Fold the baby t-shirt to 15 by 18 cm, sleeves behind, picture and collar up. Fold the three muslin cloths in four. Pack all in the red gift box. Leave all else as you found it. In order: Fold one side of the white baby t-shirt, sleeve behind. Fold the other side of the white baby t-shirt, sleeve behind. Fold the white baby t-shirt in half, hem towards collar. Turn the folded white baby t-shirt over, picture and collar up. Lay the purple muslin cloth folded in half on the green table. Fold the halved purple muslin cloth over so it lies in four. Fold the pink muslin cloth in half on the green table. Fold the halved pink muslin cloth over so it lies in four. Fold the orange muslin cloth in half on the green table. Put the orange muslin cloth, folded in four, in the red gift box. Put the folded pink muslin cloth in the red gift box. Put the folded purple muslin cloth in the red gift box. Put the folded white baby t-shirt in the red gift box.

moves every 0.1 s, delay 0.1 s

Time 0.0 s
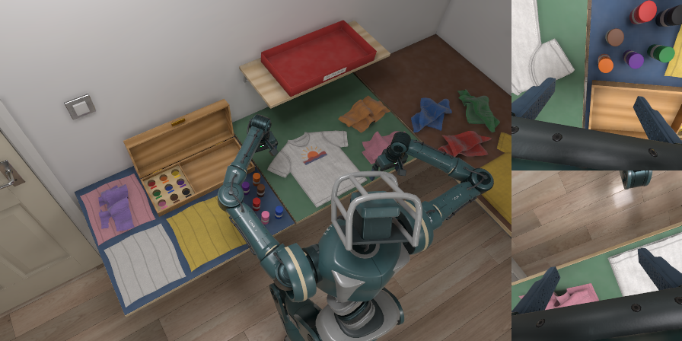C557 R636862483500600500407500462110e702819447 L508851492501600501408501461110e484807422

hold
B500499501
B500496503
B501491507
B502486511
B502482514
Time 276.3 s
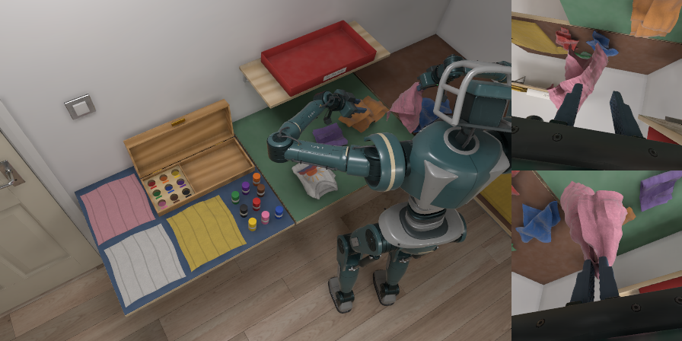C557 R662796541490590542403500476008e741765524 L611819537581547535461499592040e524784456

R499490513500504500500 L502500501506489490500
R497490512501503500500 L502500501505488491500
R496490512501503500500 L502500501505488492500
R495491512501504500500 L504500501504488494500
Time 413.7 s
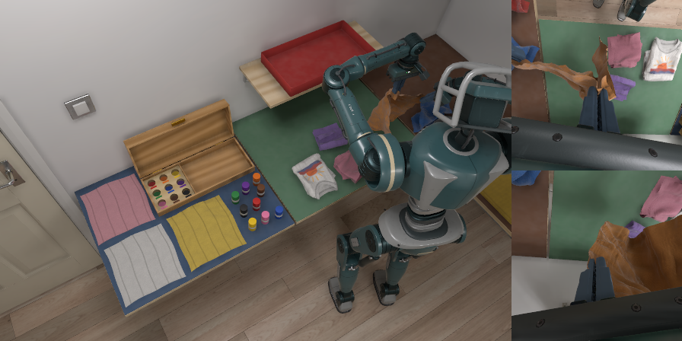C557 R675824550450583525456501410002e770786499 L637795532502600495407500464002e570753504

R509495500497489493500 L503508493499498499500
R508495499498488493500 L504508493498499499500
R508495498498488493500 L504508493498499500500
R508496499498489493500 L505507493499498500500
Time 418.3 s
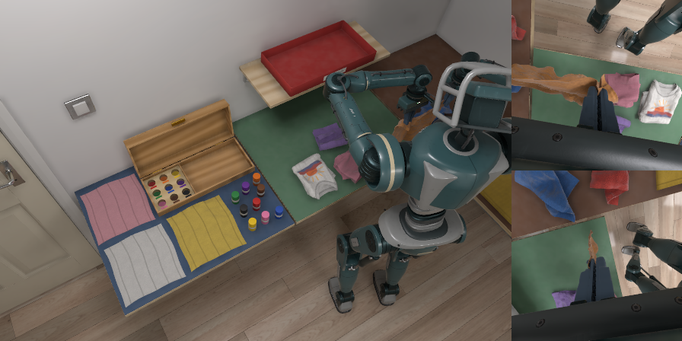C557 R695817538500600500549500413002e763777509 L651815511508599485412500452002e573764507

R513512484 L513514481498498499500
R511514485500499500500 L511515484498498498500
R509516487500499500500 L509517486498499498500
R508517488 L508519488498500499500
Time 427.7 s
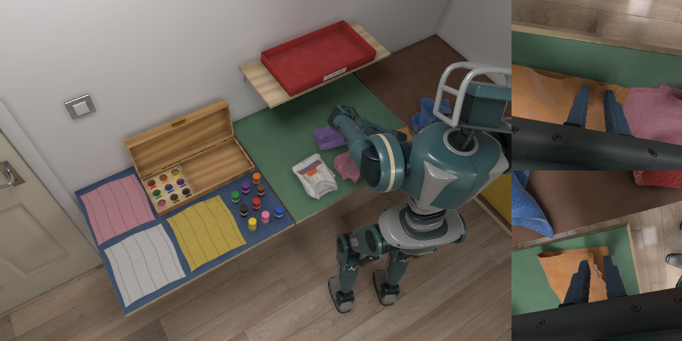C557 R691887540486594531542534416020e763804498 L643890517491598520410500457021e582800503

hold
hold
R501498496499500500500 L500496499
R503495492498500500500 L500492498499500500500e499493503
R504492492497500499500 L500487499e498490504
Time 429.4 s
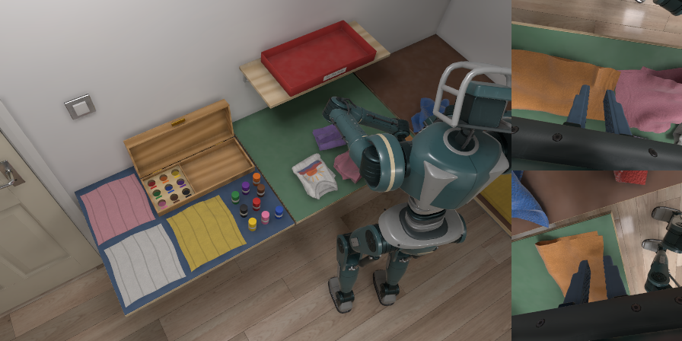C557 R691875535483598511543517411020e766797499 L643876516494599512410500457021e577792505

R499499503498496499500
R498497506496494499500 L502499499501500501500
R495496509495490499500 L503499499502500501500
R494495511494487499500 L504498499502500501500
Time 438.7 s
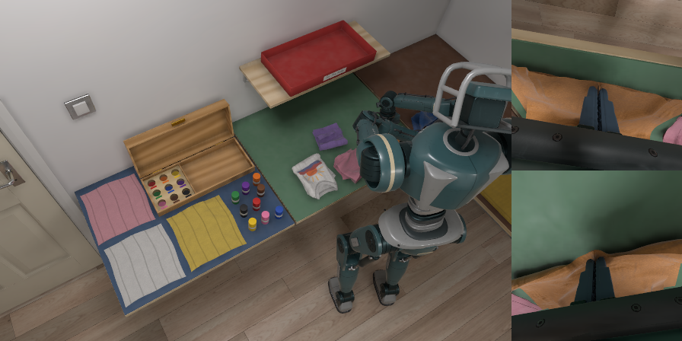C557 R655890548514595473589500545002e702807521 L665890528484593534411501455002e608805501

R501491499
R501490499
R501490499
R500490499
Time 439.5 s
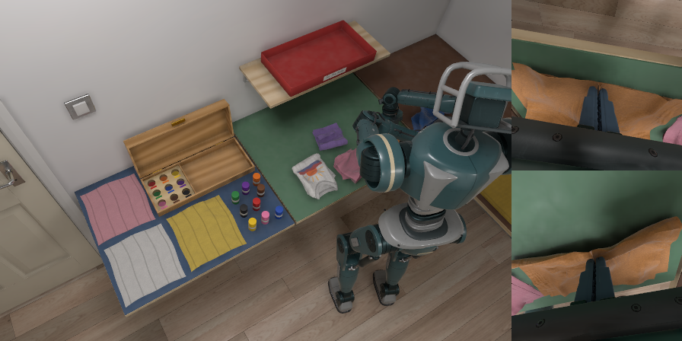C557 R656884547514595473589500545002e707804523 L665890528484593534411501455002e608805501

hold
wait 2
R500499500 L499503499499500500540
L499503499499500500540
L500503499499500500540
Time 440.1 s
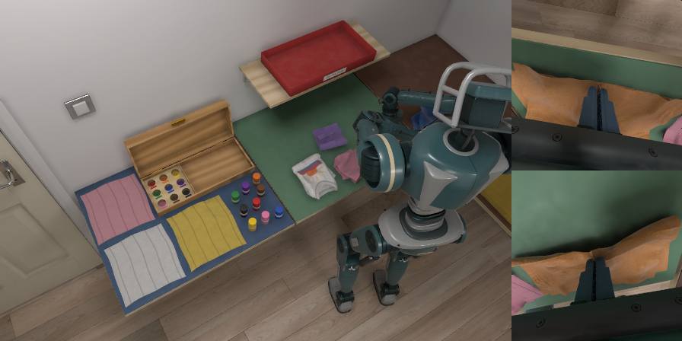C557 R655883547514595473589500545002e707804523 L665890528483593534411500455006e608805501

R500500501 L500503499499500500539
hold
hold
hold
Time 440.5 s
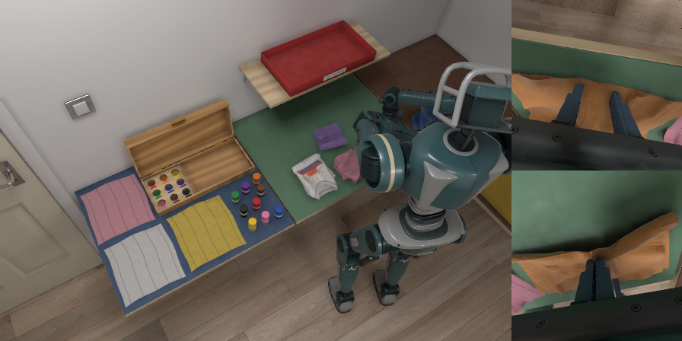C557 R656883547514595473589500545002e707804523 L665890528483593534411500455042e608805501

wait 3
L499504499
L499505499
hold
hold
L499505499499499500490
L499505499500499500490
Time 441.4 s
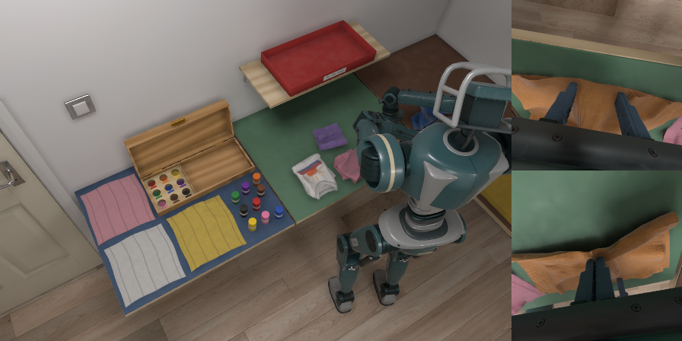C557 R655883547514595473589500545002e707804523 L665890528483593534410500455053e608805501

L499505499500500500490
L499505499499500500493
L500505499499500500500
hold
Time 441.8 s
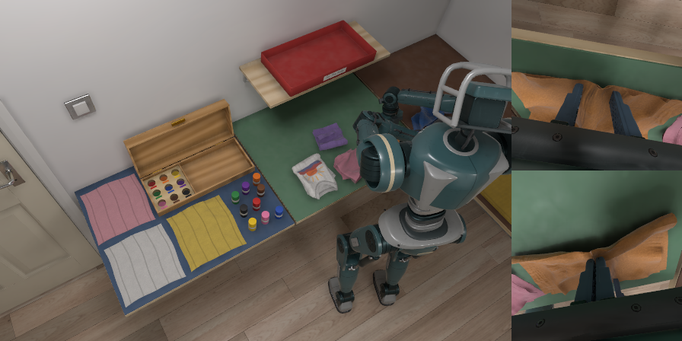C557 R655883547514595473589500545002e707804523 L665890528483593534411500455037e608805501

hold
hold
L499505499499500500490
L499505499499500500490
L499505499499500500490
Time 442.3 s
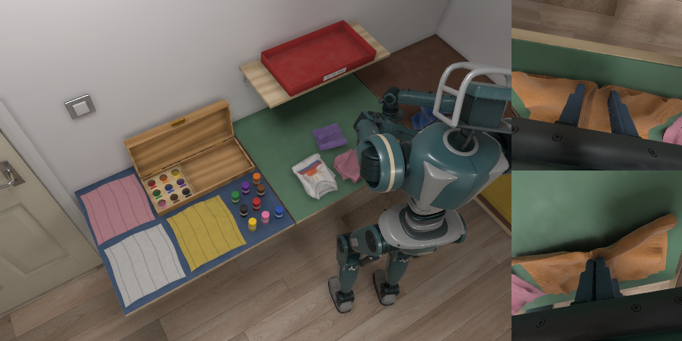C557 R655883547514595473589500545002e707804523 L665890528483593534411500455028e608806501

L499505499500500500490
hold
hold
L499505500499500500500
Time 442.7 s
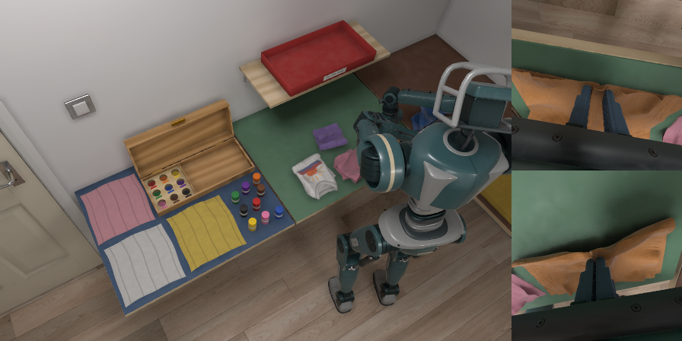C557 R655883547514595473589500545002e707804523 L665890528483592534411500455018e608806501

hold
hold
L499505499499500500491
L499505499499500500491
L499505499500500500491
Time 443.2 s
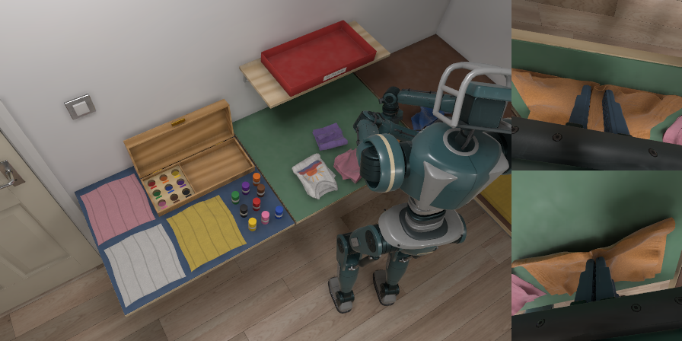C557 R655883547514595473589500545002e707804523 L665890528483593534411500455017e608806501

L499505499500500500495
L499505500499500500495
hold
hold
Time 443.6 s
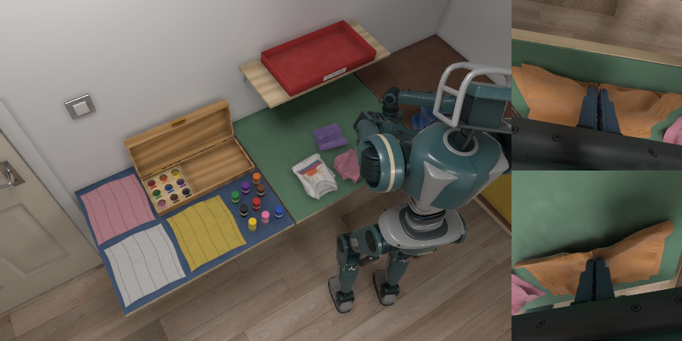C557 R655883547514595473589500545002e707804523 L665890528483593534411500455003e608806501

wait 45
L499503499
R500499501 L499500499
R500498501 L499496499
R499497501 L499493499
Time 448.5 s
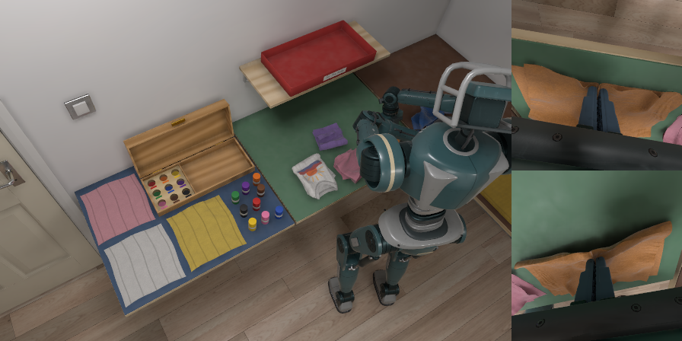C557 R655883547514595473589500545002e707804523 L665890528483593533411500455003e608805501

R499497500 L499491499e498492504
R500498500 L500490500
R500498500 L501489500
R500498500 L500490500
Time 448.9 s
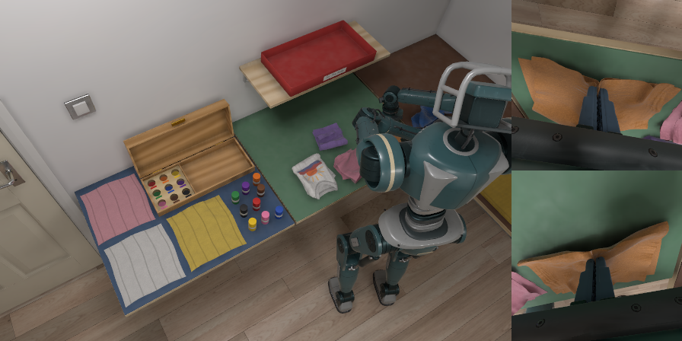C557 R655882547514595473589500545002e708803523 L665886528483593533411500455003e607803503

R500498500 L499490500
R500498501 L500490500
L500492500
R500499500 L500495500
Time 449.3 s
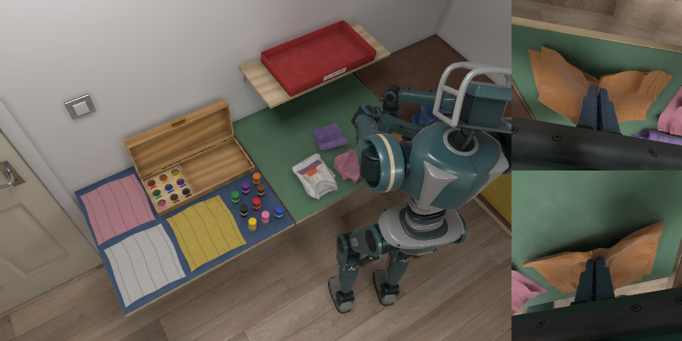C557 R655880547514595473589500545002e708803523 L665881528483593533411500455003e606801504

L500497500
hold
hold
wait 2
R500495500 L500495500
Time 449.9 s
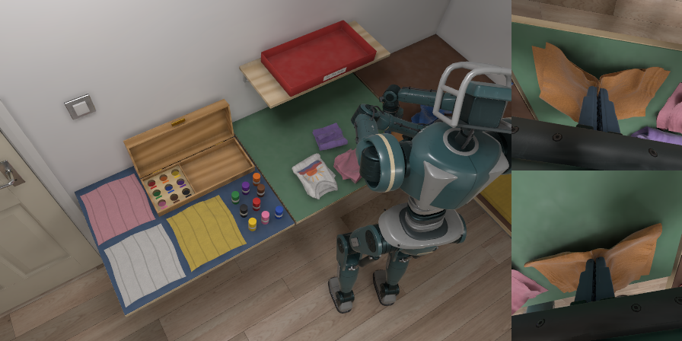C557 R655880547514595473589500545002e708803523 L665880528483593533411500455003e605800504

R500489500 L500489500
R500483500e505489505 L500483500
R500479500 L500480500
R500476500 L500477500
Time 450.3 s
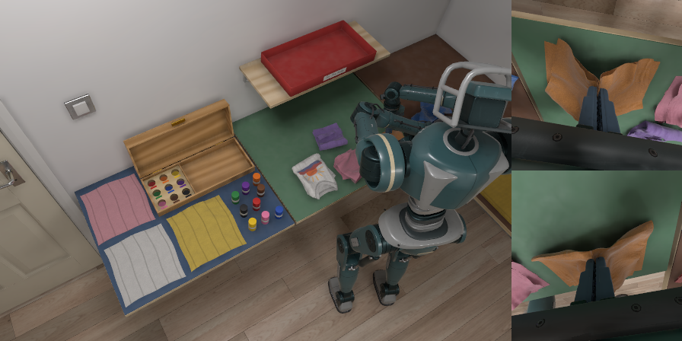C557 R655875547514595473589500545002e709801524 L665875528483593533411500455003e604798505

R500477500 L500477500e496486505
R500477500499501500500 L499477500e495485505
R500477500499502500500 L499477499500502500500e495485505
R500476500500505500500 L497477499500505500500
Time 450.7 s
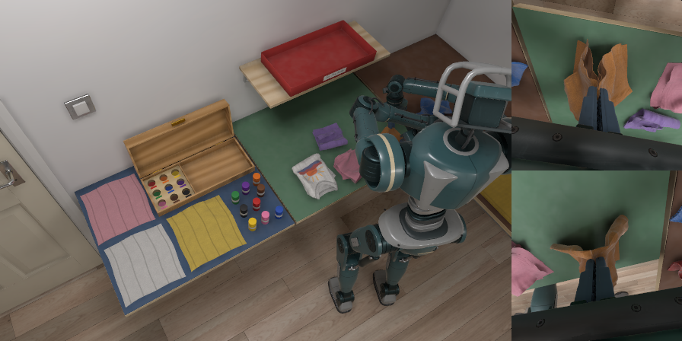C557 R655865547513595472590500545002e712796526 L664865528483593533410500456003e602792507

R501477500500507500500 L496477498499507500500
R501477501500509500500 L494477498499508500500
R501478501500510499500 L494478498499509500500
R501480501500510500500 L494481498499510500500
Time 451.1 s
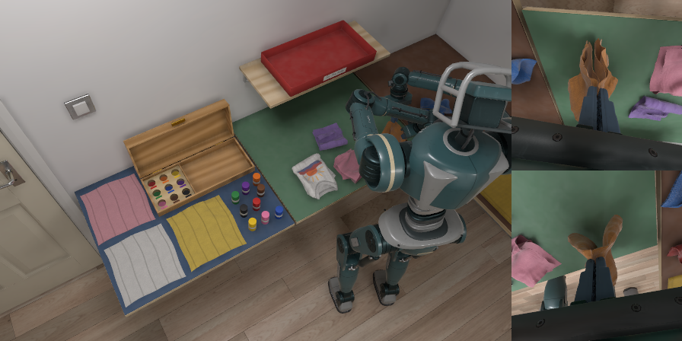C557 R656855547511595471594500534002e716792527 L663855527487593534406500466003e598786509

R501482500499509500500 L495483498499510500500
R502484500499510500500 L495484499499510500500
R502485500500511500500 L494485499499510500500
R502486500500511500500e509492501 L494486499499511500500e486486500
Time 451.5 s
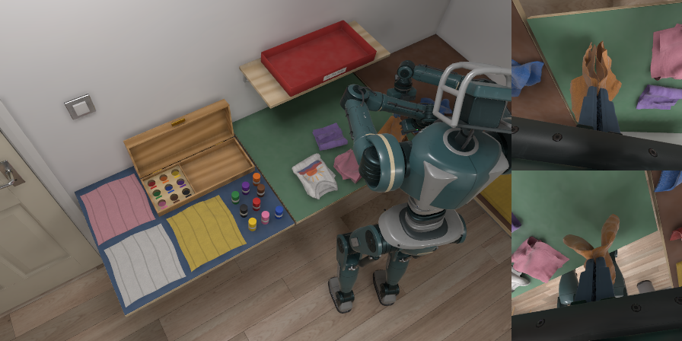C557 R656847548506595470598500520002e719789528 L660847527493594534402500480003e592781510

R502486500500511500500 L494486499499511500500
R502486499500512500500 L493487499499512500500
R503487499500512500500 L493487498499512500500
R503488499499512500500 L493488499499512500500
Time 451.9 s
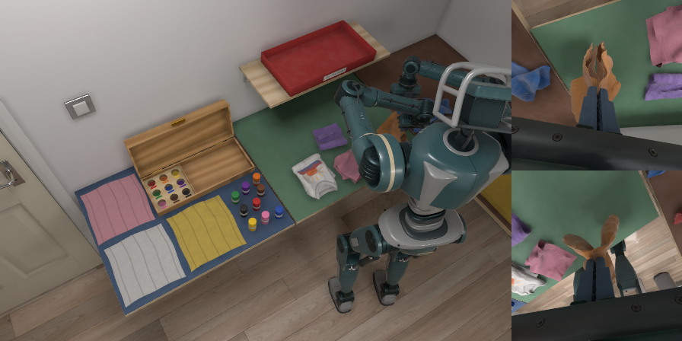C557 R657841547501595470600500503002e723786528 L657841526499594534400500497003e586776510

R503488498499513500500 L493488499499513500500
R503488498500513500500 L494488499499513500500
R503488498500513500500 L494488499499513500500
R503488498500513500500 L493488500500512500500
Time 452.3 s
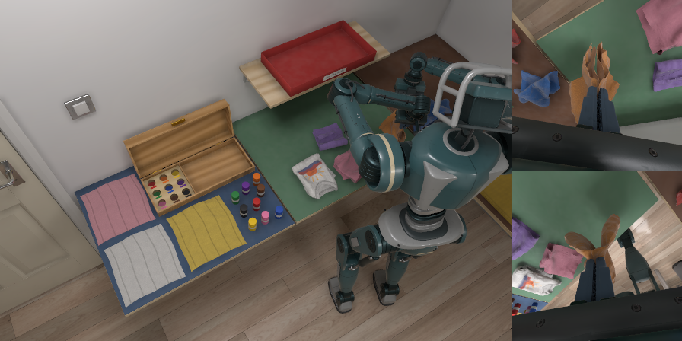C557 R658836547495595470599500485002e727785527 L655836525505594532401500516003e579772509

R503488498500513500500 L493488500500513500500
R502488497500513500500 L494488499499513500500e486489495
R502488497500512500500e511492498 L494487499499512500500
R502487497499512500500e510492498 L494487500500512500500
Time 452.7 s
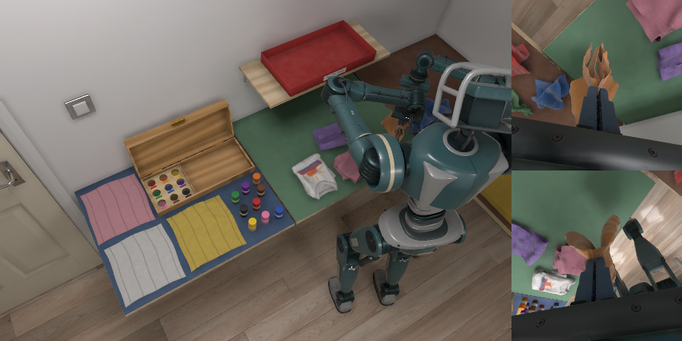C557 R659831545490595471594500466002e732784526 L652831525511595530406500535003e572768507

R502486497499512500500 L495487500500512500500
R502488496500512500500 L494488500499512501500
R502487496500512500500 L494487500499512501500
R502487496500512500500 L494487501500512500500
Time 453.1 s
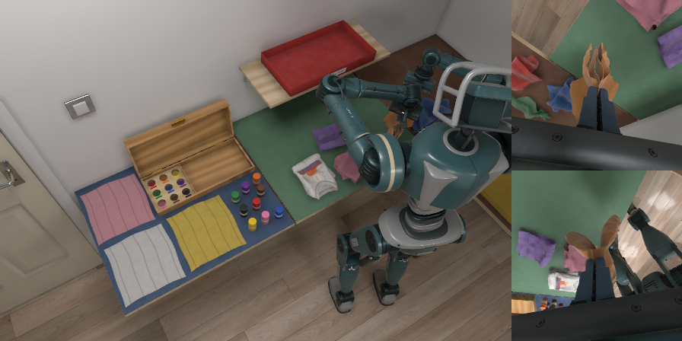C557 R660825544485595473586500450002e736781525 L649825525516595527414500551003e567764505

R501487495500512500500 L495488501500511500500
R502487495500512500500 L495488500499511500500
R502487495500512500500 L494488500499512500500
R502488494500512500500 L494487501500512500500
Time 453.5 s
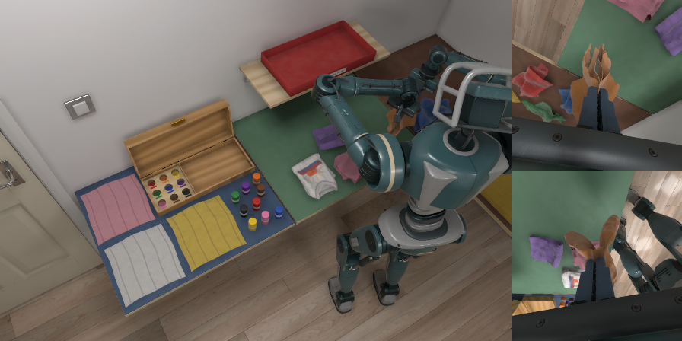C557 R661820542480595477576500435002e740779524 L647820525520595524424500565003e563762502

R501488494499512500500 L495487501500512500500
R501487494499511500500 L496487501500512501500
R502486495500511500500 L495487502499512501500
R502486495500512500500 L496486502499512500500
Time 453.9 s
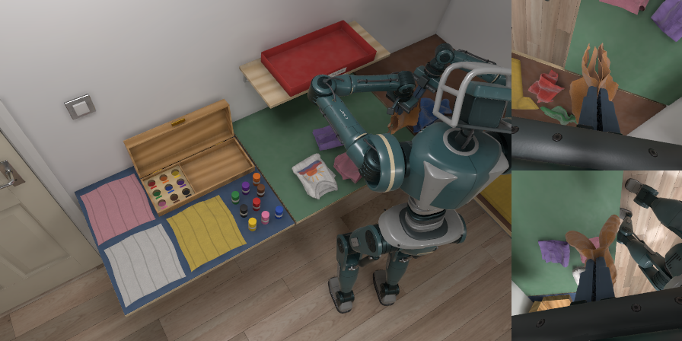C557 R662814540477595480564499423002e743777523 L645814526524595520437499578003e559761500

R501486495500512500500 L497486502500512500500
R502486495500512500500 L497485503500512500500
R502485495500512500500 L497485503500512500500
R501484494500512500500 L497484503500512500500
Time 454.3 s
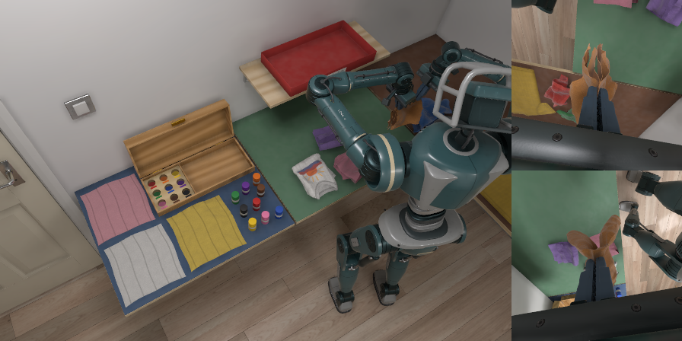C557 R662808537473595485549500413002e746775521 L643808527527595515452500588003e557759499

R501484494500512500500e507488497 L498484503500511500500
R501484495499512500500 L498483503500512500500
R501484495499511500500 L498484503500512500500
R501487496500509500500 L499487502500509500500
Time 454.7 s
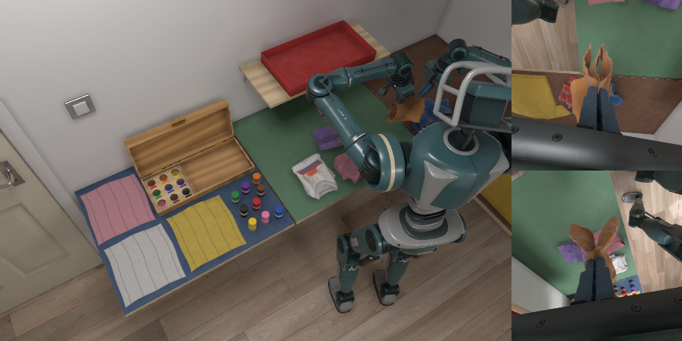C557 R663801535471595490532499405002e748770520 L642801528529595510469500595003e556758498

R501490497500507500500 L499491502500506500500
L500495501500503500500
hold
hold
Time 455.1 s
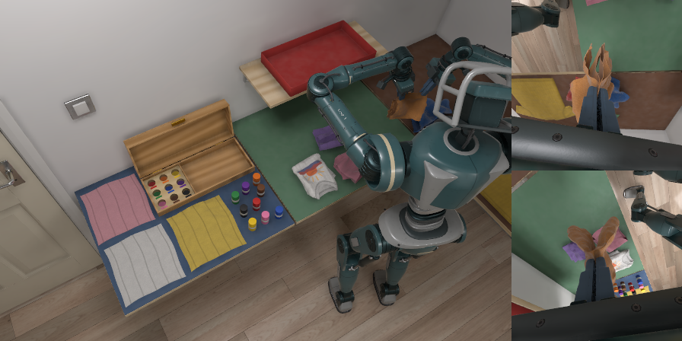C557 R663797534470595492525500403002e749768520 L642797529530595508476500597003e557757498

hold
hold
hold
hold
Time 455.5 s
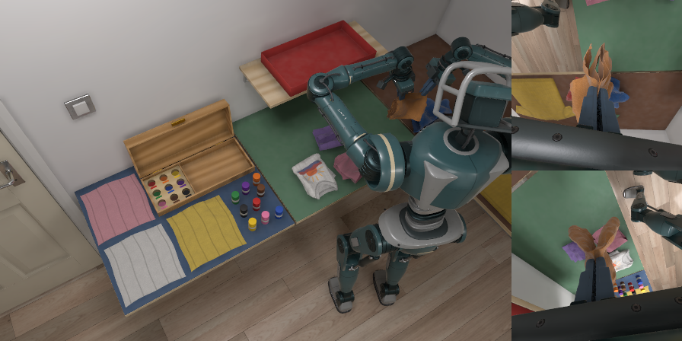C557 R663797534470595492525499403002e749768520 L642797529530595508476500597003e557757498

hold
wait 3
R500496500 L500496500e499495499
R500488500e501488500 L500489500e499486499
R500480500e501480499 L500481500e500479499
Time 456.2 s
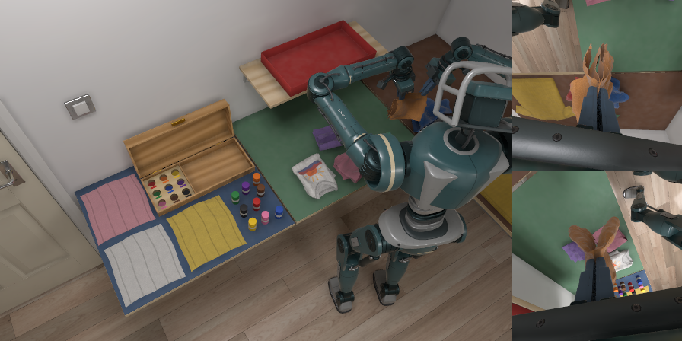C557 R663797534470595492525499403002e749768520 L642797529530595508476500597003e557756498

R500478500e500479500 L500477500e500479499
R500480500e500483500 L500480500e500482500
R500485500e501484500 L500485500e499484500
Le499491500
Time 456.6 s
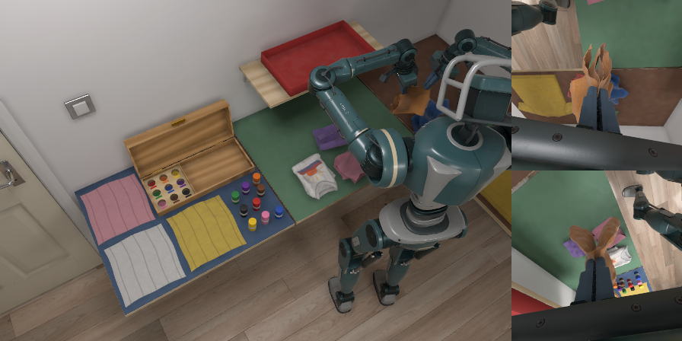C557 R663788534470595492525500403002e749760520 L642788529530595508476500597003e557748498

hold
hold
hold
hold
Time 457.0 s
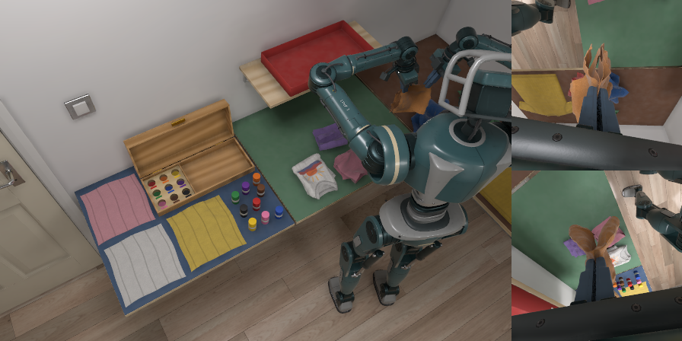C557 R663787534471595492525499403002e749757520 L642787529530595508476500597003e557746498

hold
hold
hold
B501500501
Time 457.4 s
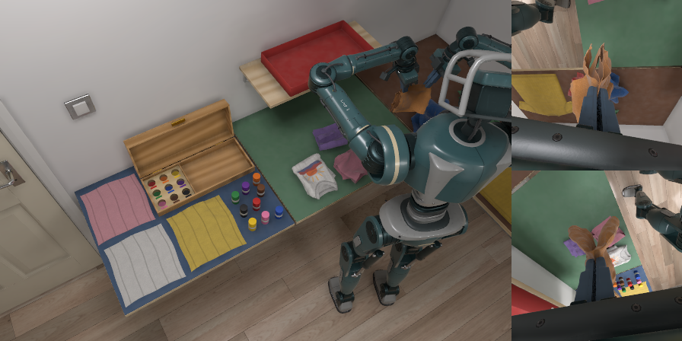C557 R663787534470595492525499403002e749757520 L642787529530595508476500597003e557745498

B502500503
B503499506
B504499508
B505498509
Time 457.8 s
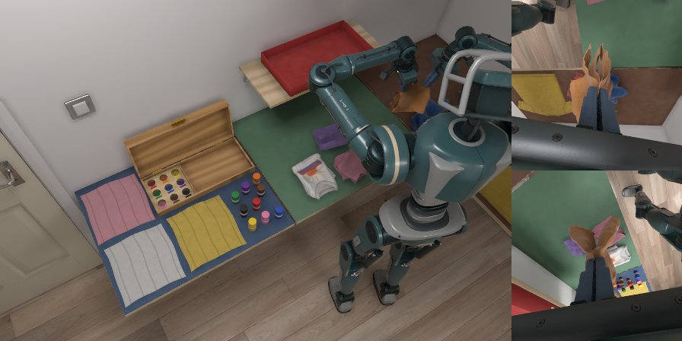C557 R662787535471595492526500403002e749757521 L641787529530595508475500597003e556745498

B507498510
B508498512
B508498514
B509498515
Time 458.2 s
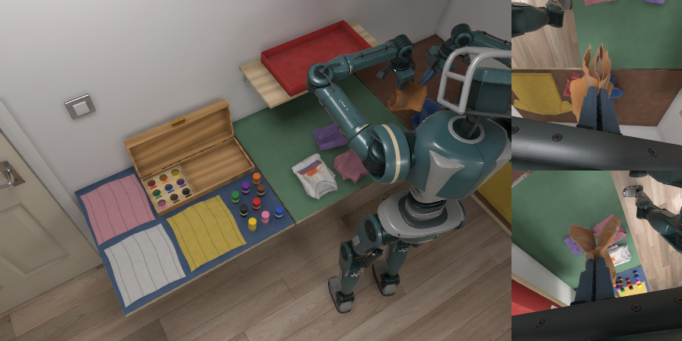C557 R659787538471595491529500404002e746757527 L638787532529595509472500596003e554745498

B509498516
B510497516
B510497517
B511497517
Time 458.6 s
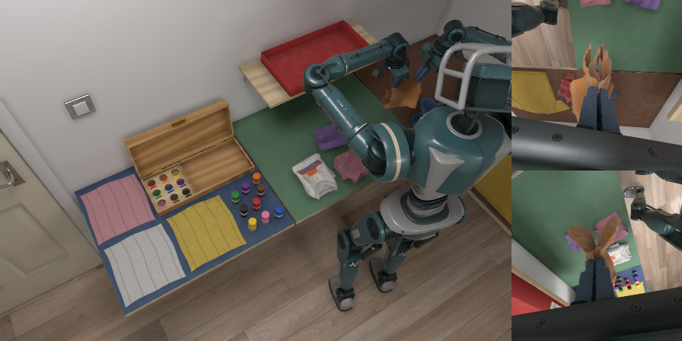C557 R654787542471595489533499406002e742757535 L634787535529595510467500595003e551745497

B510498517
B510498517
B510498517
L500500500 B509497516
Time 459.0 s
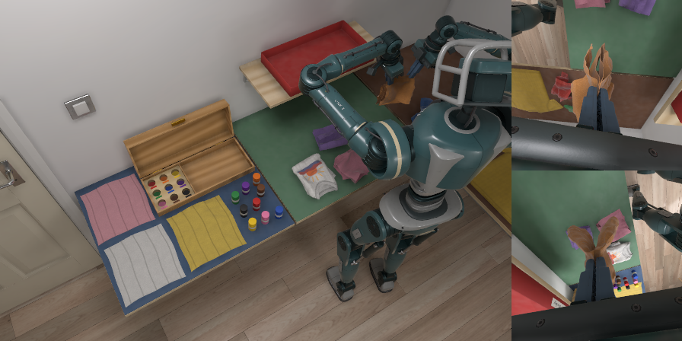C557 R649787546472595488538499407002e736757544 L629787538528595512463500593003e548745496

B509497514
R500500500 B508498513
B507499511
B506499510
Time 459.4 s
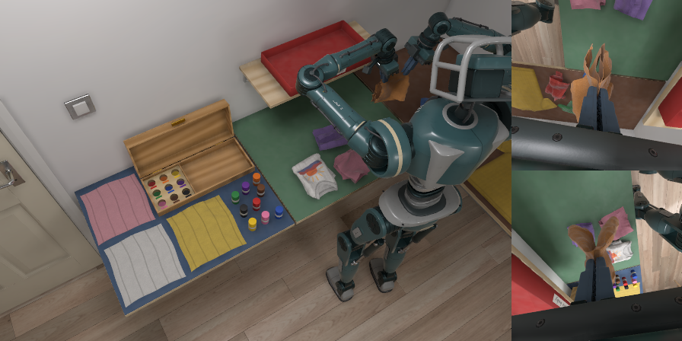C557 R644787550472595487542499409002e732757551 L625787541528595513459500591003e546745495

B505498509
B504498507
B503499504
B502500502
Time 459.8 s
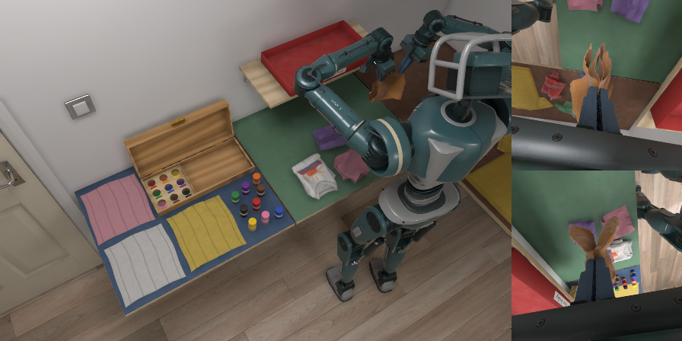C557 R641787552473595486544499410002e729757556 L622787542527595514456500590003e545745495

hold
hold
hold
hold
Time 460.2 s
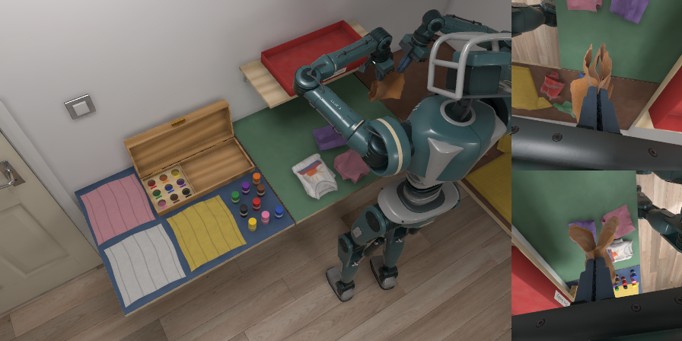C557 R641787552473595486545499411002e728757557 L621787543527595514456500590003e544745495

hold
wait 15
R497500503 L497500503
R493500507501499501500 L493499506501499501500
R489500511502499501500 L489499510502498501500
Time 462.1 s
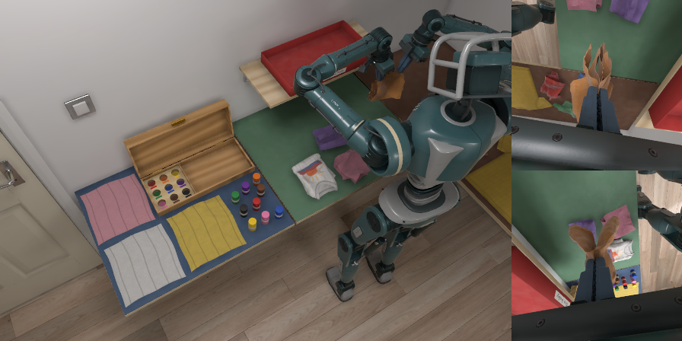C557 R640787553473595486545500410002e728757557 L621787543527595514456500590003e544746495

R487499513503499501500 L487499512503498501500
R486499514503499502500 L487500513
R486499514503498502500 L487500513502499501500
R486500514503499502500 L487500514503498502500
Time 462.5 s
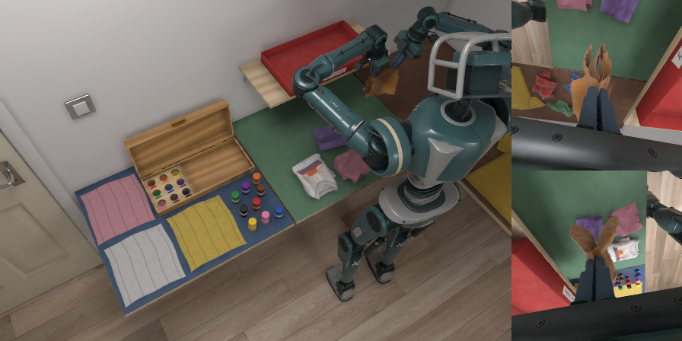C557 R635786558471595489546503411002e723757558 L616786548526595517454496589003e543746494

R486500515503499502500 L487500514503498502500
R487500515503499502500 L487500514503499501500
R488500516503499501500 L488500514502499501500
R488500516502499501500 L488500515502498501500
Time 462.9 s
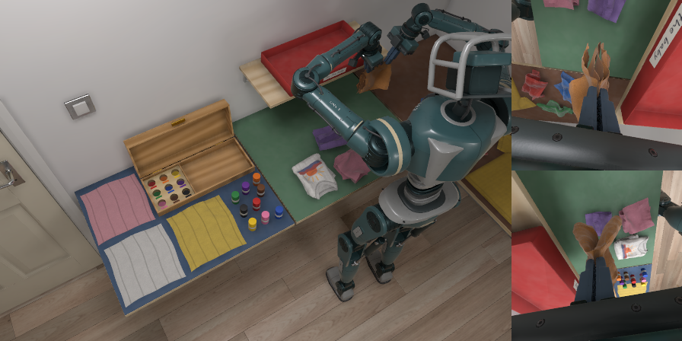C557 R629786564469595492548508412002e718757559 L611786554523595522452492588003e542747493

R488500516502498501500 L488500515502499502500
R488501516503498502500 L488501515503499502500e501499501
R487501515503499502500 L489501515503499501500e501499501
R488501516503499502500 L489501515502498501500e501500501
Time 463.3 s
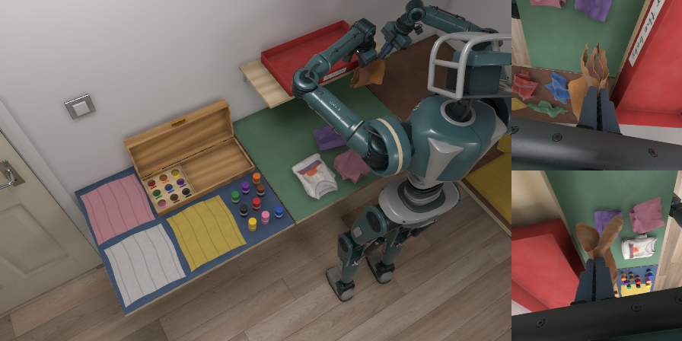C557 R624787571468594494550512414002e713757560 L605787561521595525451488586003e543747494

R488501516 L489501516502499501500e502500502
R489501516502499501500 L489502516503499502500
R489501516503499501500 L489501516503499502500
R489501517503500502500 L490502515502500501500
